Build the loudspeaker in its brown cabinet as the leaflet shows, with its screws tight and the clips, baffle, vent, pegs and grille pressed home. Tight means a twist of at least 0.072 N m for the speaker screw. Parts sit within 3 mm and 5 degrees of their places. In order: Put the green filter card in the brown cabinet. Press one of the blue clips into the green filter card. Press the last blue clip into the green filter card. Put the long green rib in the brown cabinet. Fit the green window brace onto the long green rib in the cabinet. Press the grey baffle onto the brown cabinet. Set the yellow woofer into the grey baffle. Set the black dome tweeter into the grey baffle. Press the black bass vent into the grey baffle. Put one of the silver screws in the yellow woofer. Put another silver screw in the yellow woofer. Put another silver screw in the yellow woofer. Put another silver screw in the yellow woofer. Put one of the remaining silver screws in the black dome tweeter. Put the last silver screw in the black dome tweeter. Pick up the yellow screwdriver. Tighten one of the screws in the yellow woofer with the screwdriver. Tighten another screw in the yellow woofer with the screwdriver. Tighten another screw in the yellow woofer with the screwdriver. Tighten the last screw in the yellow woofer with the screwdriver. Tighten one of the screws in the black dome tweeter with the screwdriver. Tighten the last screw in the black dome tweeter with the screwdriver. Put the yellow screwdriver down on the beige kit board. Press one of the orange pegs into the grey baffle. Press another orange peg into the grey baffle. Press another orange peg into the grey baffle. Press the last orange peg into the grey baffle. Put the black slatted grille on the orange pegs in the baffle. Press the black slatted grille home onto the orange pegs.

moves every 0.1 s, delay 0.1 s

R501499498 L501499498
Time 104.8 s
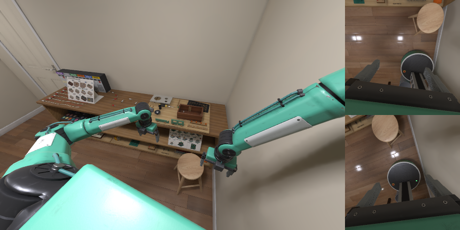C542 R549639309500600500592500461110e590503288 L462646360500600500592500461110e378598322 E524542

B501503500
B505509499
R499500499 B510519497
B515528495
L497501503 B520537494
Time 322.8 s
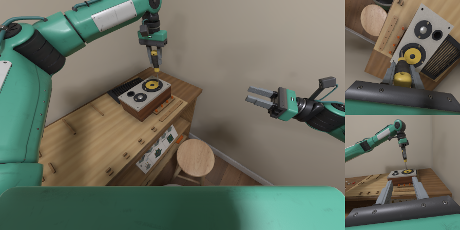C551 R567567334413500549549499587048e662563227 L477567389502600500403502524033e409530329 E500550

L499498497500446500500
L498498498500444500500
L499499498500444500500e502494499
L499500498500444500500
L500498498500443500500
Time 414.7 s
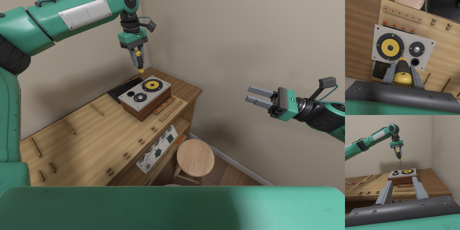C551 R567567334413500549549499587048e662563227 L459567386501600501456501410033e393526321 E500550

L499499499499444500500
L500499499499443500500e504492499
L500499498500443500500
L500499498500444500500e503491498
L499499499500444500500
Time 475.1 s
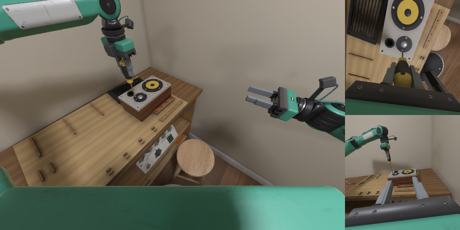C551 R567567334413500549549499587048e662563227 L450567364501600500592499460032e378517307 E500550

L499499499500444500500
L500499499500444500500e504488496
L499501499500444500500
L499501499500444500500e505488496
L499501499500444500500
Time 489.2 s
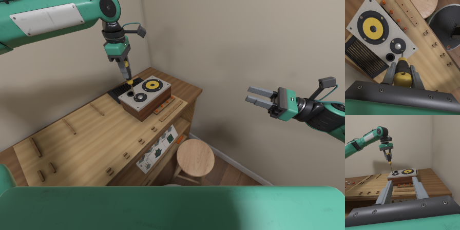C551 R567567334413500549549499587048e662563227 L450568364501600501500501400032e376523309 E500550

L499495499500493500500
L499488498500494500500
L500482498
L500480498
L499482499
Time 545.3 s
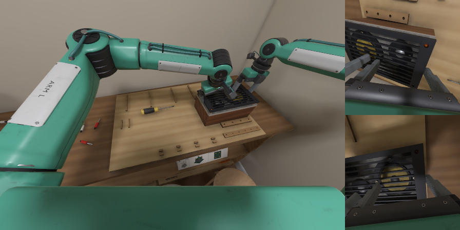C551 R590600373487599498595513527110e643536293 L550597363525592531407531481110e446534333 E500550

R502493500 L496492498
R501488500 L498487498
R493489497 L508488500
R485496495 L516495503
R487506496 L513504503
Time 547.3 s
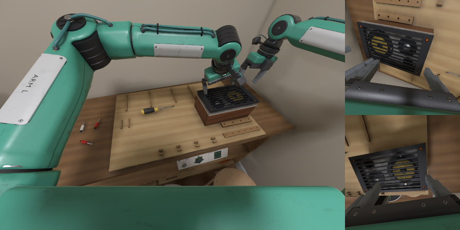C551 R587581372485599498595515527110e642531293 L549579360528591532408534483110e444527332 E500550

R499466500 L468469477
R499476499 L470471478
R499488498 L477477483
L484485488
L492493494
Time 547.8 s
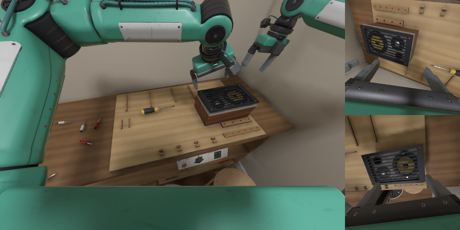C551 R587568372485599497595515527110e640525293 L536565350528591532408535483110e429518329 E500550

L497498497
hold
R499499499
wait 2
R498499499
R498499500
hold
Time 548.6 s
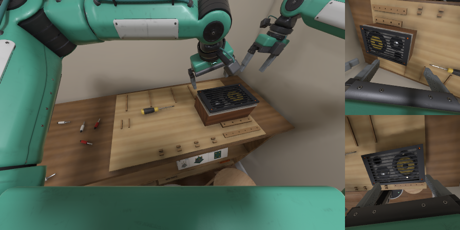C551 R587568372485599497595515527110e640525293 L534564349528591531408534482110e427517328 E500550

hold
hold
hold
hold
hold
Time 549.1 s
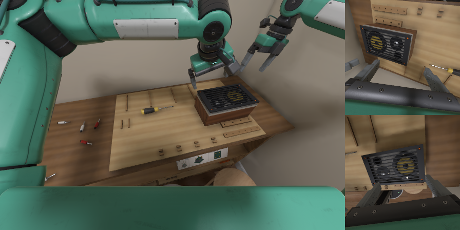C551 R587568372485599497595515527110e640525293 L534564349528591531408534482110e427517328 E500550

hold
hold
hold
hold
hold
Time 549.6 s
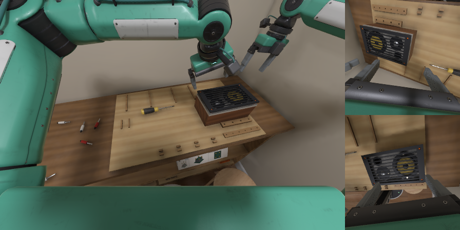C551 R587568372485599497595515527110e640525293 L534564349528591531408534482110e427517328 E500550

done
